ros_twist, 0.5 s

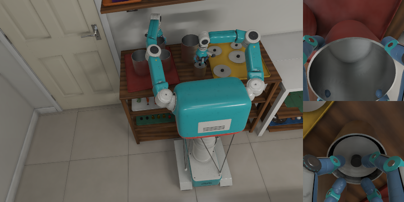R 413 -22 129, 9 0 -100, 1 100 0, 33, tips 0 -23 123, 23 0 123, 0 23 123, -24 0 123. L 660 267 152, 8 0 -100, 34 94 3, 98, tips 0 54 124, 55 0 124, 0 -57 124, -56 0 124. Base. Camera -740 289 1267, 60 5 -80, -6 -99 -11

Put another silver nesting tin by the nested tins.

right_twist: {linear: {x: 0.125, y: -0.178, z: -0.001}, angular: {x: -0.02, y: 0.03, z: 0.00}}
right_gripper: {position: 0.037}
right_thumb: {thumb_x: 0.000, thumb_y: 0.000, thumb_z: 0.000}
right_index: {index_x: 0.000, index_y: 0.000, index_z: 0.000}
right_middle: {middle_x: 0.000, middle_y: 0.000, middle_z: 0.000}
right_ring: {ring_x: 0.000, ring_y: 0.000, ring_z: 0.000}
left_twist: {linear: {x: -0.052, y: -0.034, z: 0.196}, angular: {x: 0.00, y: -0.14, z: 0.01}}
left_gripper: {position: 0.083}
left_thumb: {thumb_x: 0.000, thumb_y: 0.000, thumb_z: 0.000}
left_index: {index_x: 0.000, index_y: 0.000, index_z: 0.000}
left_middle: {middle_x: -0.002, middle_y: 0.000, middle_z: -0.002}
left_ring: {ring_x: 0.002, ring_y: 0.000, ring_z: -0.001}
cmd_vel: {linear: {x: 0.000, y: 0.000}, angular: {z: 0.000}}
